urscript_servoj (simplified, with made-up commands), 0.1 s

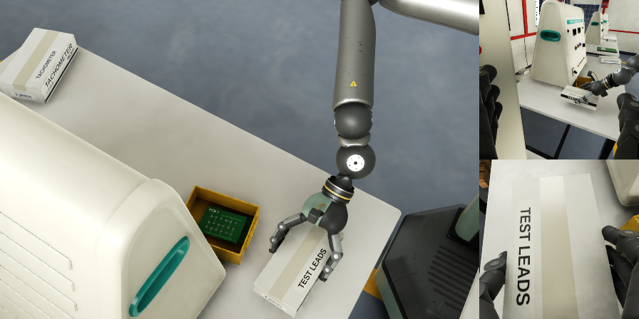R joints 93 88 -122 119 -19 -32 -168, 537 -441 797, 70 -5 -72, -5 -100 1, 94, tips 0 -59 145, 23 53 147, 0 53 147, -23 53 147. L joints 29 33 -8 130 -60 -2 162, 504 19 1113, 37 -93 -7, -93 -37 -2, 126, tips 0 76 145, 23 -74 147, 0 -74 147, -23 -74 147. Torso joints 647. Camera 987 -334 1755, -50 -29 -81, -54 84 3
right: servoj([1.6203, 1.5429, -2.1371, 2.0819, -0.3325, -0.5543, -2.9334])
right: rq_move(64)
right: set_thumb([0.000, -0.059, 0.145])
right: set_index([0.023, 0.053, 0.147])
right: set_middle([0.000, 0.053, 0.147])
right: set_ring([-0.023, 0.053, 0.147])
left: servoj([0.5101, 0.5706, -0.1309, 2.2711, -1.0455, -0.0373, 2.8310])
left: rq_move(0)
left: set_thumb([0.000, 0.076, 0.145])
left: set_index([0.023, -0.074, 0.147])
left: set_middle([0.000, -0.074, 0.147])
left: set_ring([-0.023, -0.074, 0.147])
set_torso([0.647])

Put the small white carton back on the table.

right: servoj([1.5463, 1.4807, -2.1736, 2.0120, -0.1941, -0.5234, -2.9930])
right: rq_move(94)
right: set_thumb([0.000, -0.049, 0.146])
right: set_index([0.023, 0.047, 0.147])
right: set_middle([0.000, 0.047, 0.147])
right: set_ring([-0.023, 0.047, 0.147])
left: servoj([0.5081, 0.5716, -0.1288, 2.2738, -1.0451, -0.0362, 2.8317])
